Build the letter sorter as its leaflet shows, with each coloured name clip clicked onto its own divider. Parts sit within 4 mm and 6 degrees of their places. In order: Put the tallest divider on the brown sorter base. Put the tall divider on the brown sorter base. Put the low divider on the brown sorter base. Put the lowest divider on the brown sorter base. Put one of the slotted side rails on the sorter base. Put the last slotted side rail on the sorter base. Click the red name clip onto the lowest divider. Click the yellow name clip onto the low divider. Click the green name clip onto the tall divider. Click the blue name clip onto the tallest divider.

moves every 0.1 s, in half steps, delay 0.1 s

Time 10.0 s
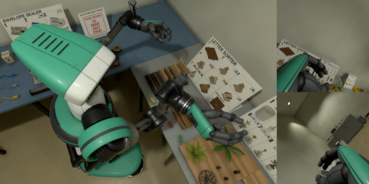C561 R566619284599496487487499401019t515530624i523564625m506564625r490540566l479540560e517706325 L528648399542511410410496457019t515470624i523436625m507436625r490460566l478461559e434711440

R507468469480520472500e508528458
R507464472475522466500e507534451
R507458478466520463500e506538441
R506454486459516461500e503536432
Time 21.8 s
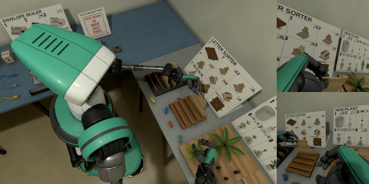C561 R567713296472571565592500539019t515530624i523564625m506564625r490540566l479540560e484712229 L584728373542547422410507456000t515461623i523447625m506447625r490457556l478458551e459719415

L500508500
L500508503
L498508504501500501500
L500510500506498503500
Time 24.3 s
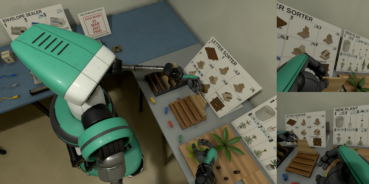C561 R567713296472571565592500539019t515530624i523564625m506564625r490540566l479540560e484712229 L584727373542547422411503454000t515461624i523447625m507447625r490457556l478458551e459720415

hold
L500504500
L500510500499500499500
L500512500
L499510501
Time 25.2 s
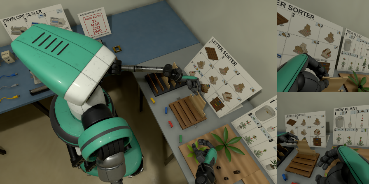C561 R567713296472571565592500539019t515530624i523564625m506564625r490540566l479540560e484712229 L584730373542548423411503454000t515461624i523447625m507447625r490457556l478458551e459720414

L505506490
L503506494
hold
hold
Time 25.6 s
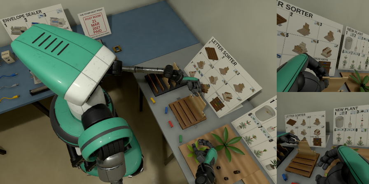C561 R567713295472571565592500539019t515530624i523564625m506564625r490540566l479540560e484712229 L585731372542551424411504454000t515461624i523447625m507447625r490457556l478458551e460720413

hold
Lt499491497i499505498m499504498
Lt501500500i500501500m500501500
Lt500501500i500499500m500499500
Lt500501500i500498500m500498500
Lt499501500i500498500m500498500
Lt500502500i500497500m500497500
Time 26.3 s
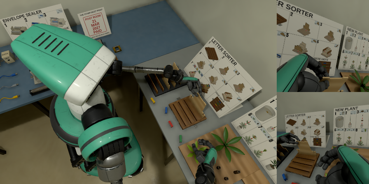C561 R567713296472571565592500540019t515530624i523564625m506564625r490540566l479540560e484712229 L585731372542550424412504454003t515463624i523445625m506445625r490457556l478458551e460720413

Lt500505500i500495500m500495500r500502504l500501503
Lt500503500i500495500m500495500r500501503
Lr500502507l501502506
Lr500500504
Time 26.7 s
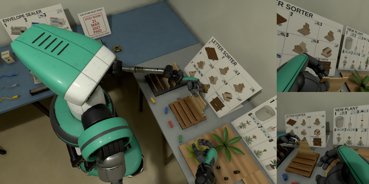C561 R567713296472571565592500539019t515530624i523564625m506564625r490540566l479540560e484712229 L585731372542550424412504454012t515467624i523440625m506440625r490458559l478459554e460720413

L492494510r500500504l500500503
L485482528r500500502l500500502
L474472548501502501500t500503500i500497500m500497500r500500502l500500502
L467470565e472486552
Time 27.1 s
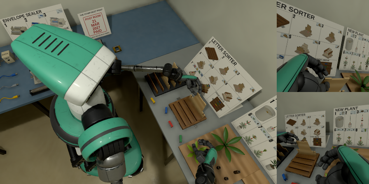C561 R567713295472571565592500540019t515530624i523564625m506564625r490540566l479540560e484712229 L583729375542551425412504453013t515467624i523439625m506439625r490459564l478460558e458720415

L464478579504502502500r500501501
L459488592508502503500r500501501
L456494600510504505500
L456496603510504505500
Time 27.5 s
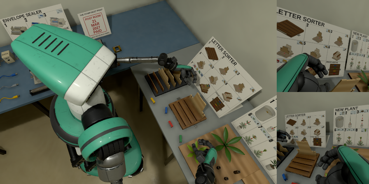C561 R567713296472571565592500540019t515530624i523564625m506564625r490540566l479540560e484712229 L575726392540554426411504455018t515470624i523437625m506436625r490459565l478461559e452717425

L457500604508504503500r500500501
L456502603511504503500
L456506603511504503500
L454508601510504505500
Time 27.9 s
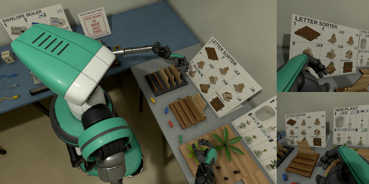C561 R567713296472571565592500539019t515530624i523564625m506564625r490540566l479540560e484712229 L566726413537561430410505457018t515470624i523437625m506436625r490460566l478461559e443713435

L454514601510502505500
L456516600510502505500
L460514590510502505500
L467512573508502503500e484484518
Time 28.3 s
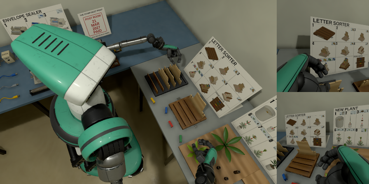C561 R566712296472571565592500539019t515530624i523564625m506564625r490540566l479540560e484712229 L556729435534567434409505459018t515470624i523437625m506436625r490460566l478461559e435709441

L479508549
L489504524
hold
hold
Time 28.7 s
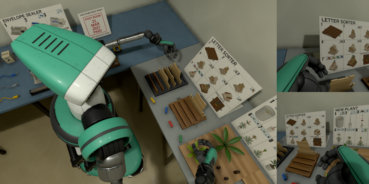C561 R567713296472571565592500539019t515530624i523564625m506564625r490540566l479540560e484713229 L553731442533568435409506460018t515470624i523437625m506436625r490460566l478461559e434708442

L501498499
L501500499
L505510490
L509520481
L511528474500502500500
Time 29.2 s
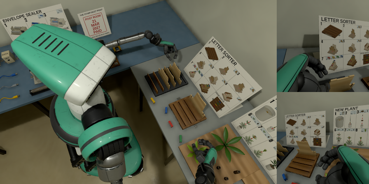C561 R566712296472571565592500540019t515530624i523564625m506564625r490540566l479540560e484713229 L554732440533568435409506460018t515470624i523437625m506436625r490460566l478461559e434708442

L511528474
L511528474
L511522476
L506514486
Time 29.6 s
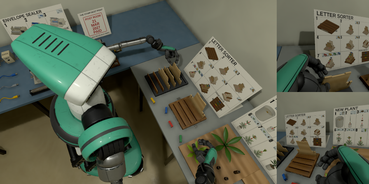C561 R567713296472571565592500539019t515530624i523564625m506564625r490540566l479540560e484713229 L556737435532568435408506461018t515470624i523437625m506436625r490460566l478461559e435711440

L503506494
hold
Lt500498500i500503500m500503500
Lt500496500i500505500m500505500
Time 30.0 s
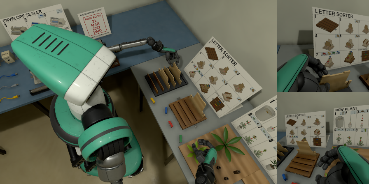C561 R567713296472571565592500540019t515530624i523564625m506564625r490540566l479540560e484713229 L557739434532568435408506460018t515470624i523437626m506437625r490460566l478461559e436712439

Lt500496500i500505500m500505500
Lt500496500i500506500m500506500
Lt500496500i500506500m500506500
Lt500496500i500506500m500506500
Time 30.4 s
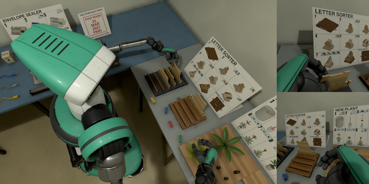C561 R567713296472571565592500540019t515530624i523564625m506564625r490540566l479540560e484713229 L557739434532568435408506460007t515465624i523443626m506443626r490460566l478461559e436712439

Lt500496500i500506499m500505499
Lt500500499i500502499m500501499
Lt501492497i499504498m500503498r500500499
Lt502483494i498507497m499506496r500500497l501500497
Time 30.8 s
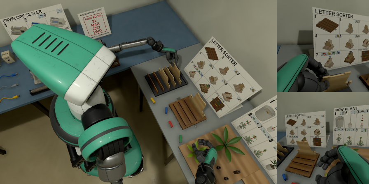C561 R567713296472571565592500539019t515530624i523564625m506564625r490540566l479540560e484713229 L557739434532569435408506460001t515464624i524447625m507447625r490460566l478461559e436712439

L500496500t502479492i498509496m499509495
L500484500i498510496r500500497
L500472500r500500497l500500498
L500464500i497510496m499509496l500500498
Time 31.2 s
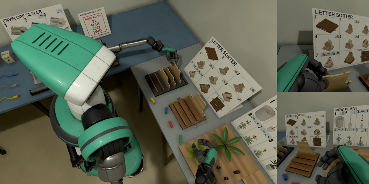C561 R567713296472571565592500539019t515530624i523564625m506564625r490540566l479540560e484713229 L557737434532568435408506460000t515461624i524448625m506448625r490460563l479460556e436711439

L500466500r500500497l500499498
L500478500
L499492501r500499497l500499498
hold
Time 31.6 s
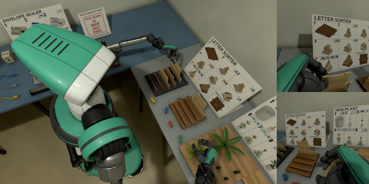C561 R567713296472571565592500540019t515530624i523564625m506564625r490540566l479540560e484713229 L557732434532569435408506460000t515461624i523448625m506448625r490459559l479459554e436710441

hold
Lr500499498l500499498
L502498487499498499500
L507498469493494498500
L516500440492494497500r499499499
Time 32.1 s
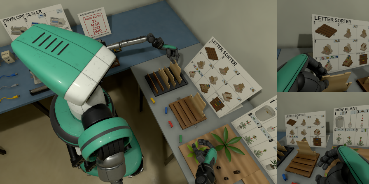C561 R567713296472571565592500540019t515530624i523564625m506564625r490540566l479540560e484713229 L557732432533568435409506460000t515461624i523448625m506448625r490458557l478458551e436710440

L521502413
L526500395
L528498391e525512480
L528498391
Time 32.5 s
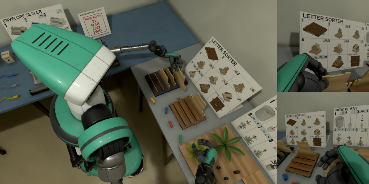C561 R567713296472571565592500539019t515530624i523564625m506564625r490540566l479540560e484712229 L563732412535565433410505457000t515461624i523448625m506448625r490458556l478458551e439714436

L528498391
L528500391
L528500391
L528500394
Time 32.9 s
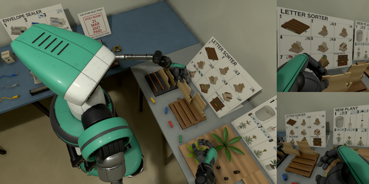C561 R567713296472571565592500540019t515530624i523564625m506564625r490540566l479540560e484712229 L568732391535565433410505458000t515461624i523448625m506448625r490458556l478458551e446718429

L529504395499500499500
L530508408
L528510423496498498500
L521506449
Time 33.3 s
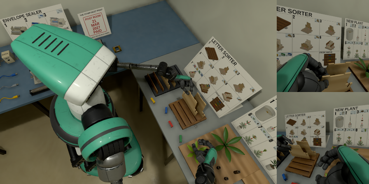C561 R567713295472571565592500539019t515530624i523564625m506564625r490540566l479540560e484712229 L573733373535565433410505458000t515461624i523448625m506448625r490458556l478458551e452721420

L510504475
hold
L499500501
hold
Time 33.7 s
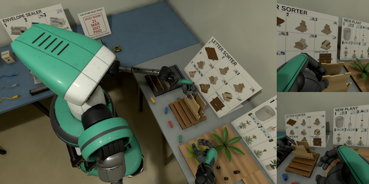C561 R567713296472571565592500540019t515530624i523564625m506564625r490540566l479540560e484712229 L575734369536564432410505457000t515461624i523448625m506448625r490458556l478458551e455722415

hold
L499500501501500499500
L497502503500498497500
hold
L499502501
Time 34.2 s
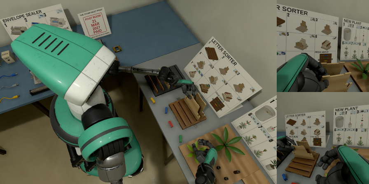C561 R567713296472571565592500539019t515530624i523564625m506564625r490540566l479540560e484712229 L575734369537563432410506456000t515461624i523448625m506448625r490458556l478458551e455722415

L500504500
L500506500
L500508500
L500508500
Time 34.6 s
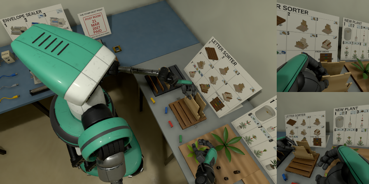C561 R567713296472571565592500539019t515530624i523564625m506564625r490540566l479540560e484712229 L575735369538563432410506456000t515461624i523448625m506448625r490458556l478458551e454723415

L499506501
L497502503503500500500
L500504500506500503500
L503506494508500503500
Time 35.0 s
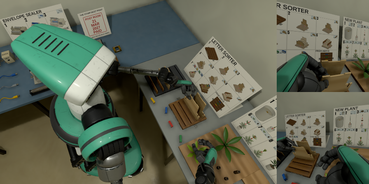C561 R567713296472571565592500539019t515530624i523564625m506564625r490540566l479540560e484712229 L575736369537565434410507456000t515461624i523448625m506448625r490458556l478458551e454723415

L503506492
L502506496
hold
L500500500
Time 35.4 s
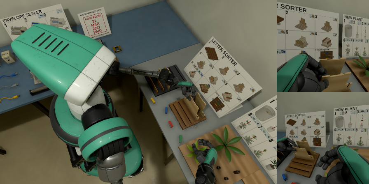C561 R567713295472571565592500539019t515530624i523564625m506564625r490540566l479540560e484712229 L575738368537567435410507456000t515461624i523448625m506448625r490458556l478458551e455723414

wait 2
Lt501490497i499505498m500504498
Lt500501500i500501500m500501500
Li500499500m500499500
Lt500501500i500498500m500498500
Lt500501500i500497500m500497500
Lt500502500i500497500m500497500
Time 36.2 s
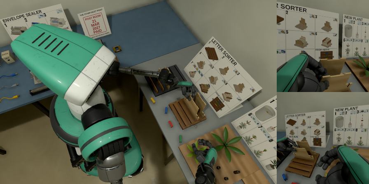C561 R567713296472571565592500539019t515530624i523564625m506564625r490540566l479540560e484712229 L575738368537567435410507456003t515464624i524446626m506446625r490458556l478458551e455723414

Lt500505500i500494500m500494500r500500503l501502502
Lt500503500r500501504l501503503
Lt500501500r501503504l500502506
Lr500501505l500501504
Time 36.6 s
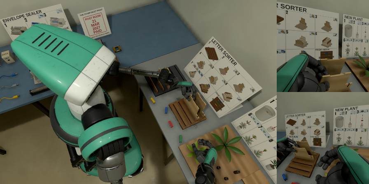C561 R567713296472571565592500539019t515530624i523564625m506564625r490540566l479540560e484712229 L575738368537567435410507456012t515467624i524441625m506441625r490458558l479460553e455723414

L494490508e498494515
L486474523r500500504l501500502
L475464544t500503500i500497500m500497500r500500502
L465466559r500500502l501500502
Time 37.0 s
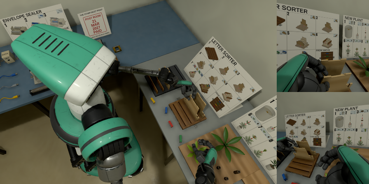C561 R567713295472571565592500539019t515530624i523564625m506564625r490540566l479540560e484713229 L574736370537567435410507456013t515467624i524439626m506439625r490459564l478461557e454722417

L453480576501502501500
L444494587r500500501l500500501
L438504595501504501500
L436508596
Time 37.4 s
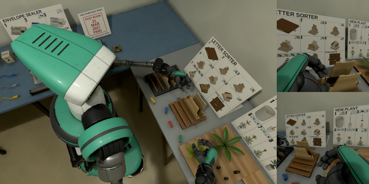C561 R567713295472571565592500540019t515530624i523564625m506564625r490540566l479540560e484713229 L566731384536567436410507457018t515470624i524436626m506437625r490459565l479461559e445720427

L436508596
L436508596500502503500
L436506596501504501500
L435508595501504501500e431456544
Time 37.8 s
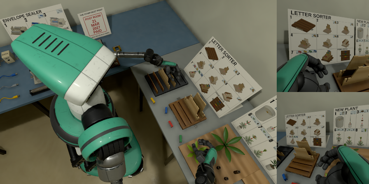C561 R567713296472571565592500540019t515530624i523564625m506564625r490540566l479540560e484713229 L553733403535568435410506458018t515470624i524436626m506436625r490459566l479461559e430716437

L435508595
L438508595501502501500
L445508585
L454506569499504501500
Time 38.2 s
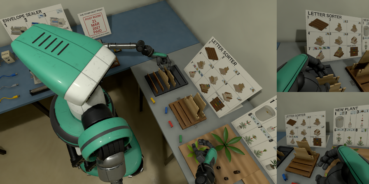C561 R566712296472571565592500540019t515530624i523564625m506564625r490540566l479540560e484713229 L540735422534569436409506459018t515470624i524436626m506436625r490459566l479461559e416707445

L470504547499502501500
L485502522
hold
hold
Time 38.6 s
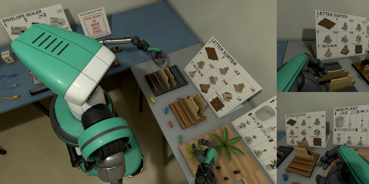C561 R566712296472571565592500539019t515530624i523564625m506564625r490540566l479540560e484713229 L533736433533569435408506460018t515470624i524436626m506436625r490459566l479461559e410704446

hold
L505510490
L509520481
L511528474
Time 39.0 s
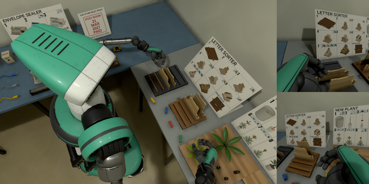C561 R566712296472571565592500540019t515530624i523564625m506564625r490540566l479540560e484713229 L534737432532569435408506460018t515470624i524436626m506436625r490459566l479461559e411704446

L512528475
L511528476
L510524478
L505516485
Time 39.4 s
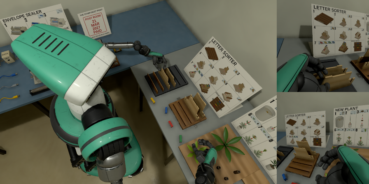C561 R567713296472571565592500540019t515530624i523564625m506564625r490540566l479540560e484713229 L536743426532569435408506460018t515470624i524436626m506436625r490459566l479461559e413709444

hold
hold
Lt500498501i500503500m500503500
Lt500496501i500505500m500505500
Lt500496500i500506500m500505500
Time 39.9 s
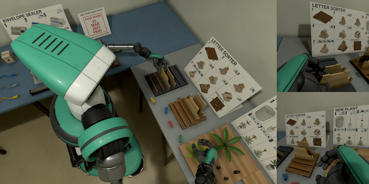C561 R567713296472571565592500540019t515530624i523564625m506564625r490540566l479540560e484713229 L536744425532569435408506460016t515469625i524438626m506438625r490459566l479461559e414709443

Lt500494500i500506500m500505500
Lt500494500i500506500m500505500
Lt500495500i500506500m500505500
Lt500494500i500506500m500506500
